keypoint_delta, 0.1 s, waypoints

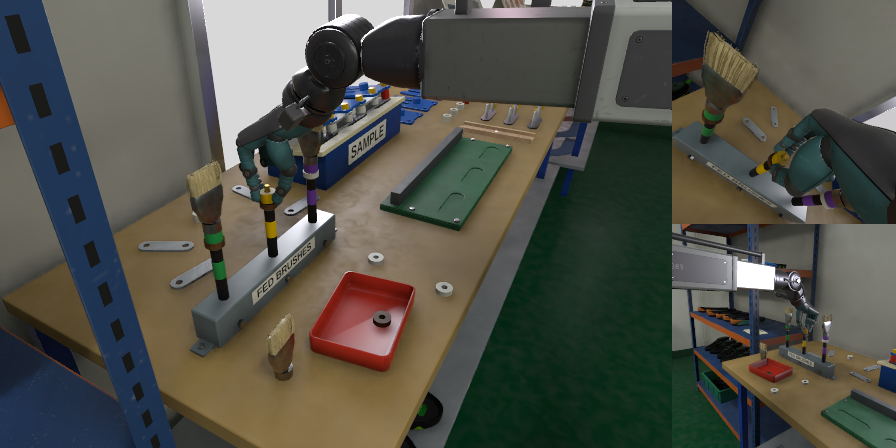R -97 321 595, 0 100 -1, -87 0 50, 15, tips 15 33 121, 24 62 123, 6 64 122, -8 29 71, -17 31 62. Camera 480, 0 53 85, 100 0 0

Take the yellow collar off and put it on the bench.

R501483500486500507512500492t501508498i499496499m500495499r500499494l501500496
